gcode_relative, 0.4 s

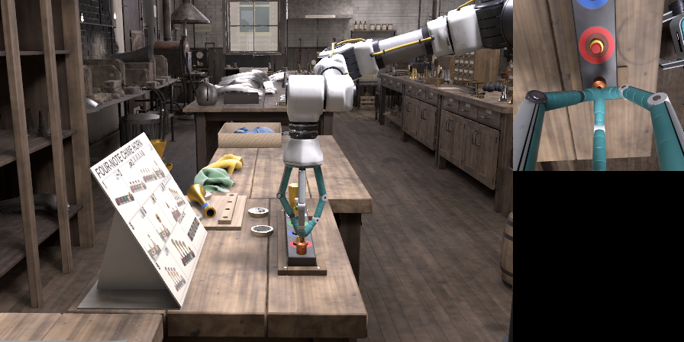R 545 -143 84, 1 0 -100, -58 82 0, 0, tips 0 -2 198, 4 5 199, -5 4 199. Base. Camera 1003 916 471, -31 -93 -22, -95 32 -1

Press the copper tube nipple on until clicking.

G91 G1 X0.2 Y0.2 Z-0.1 A0.0 B0.0 C0.0 S36.1
M100 (thumb) 0.0 2.0 -0.5
M100 (index) -2.6 -2.5 -1.0
M100 (middle) 0.9 -1.4 -1.1
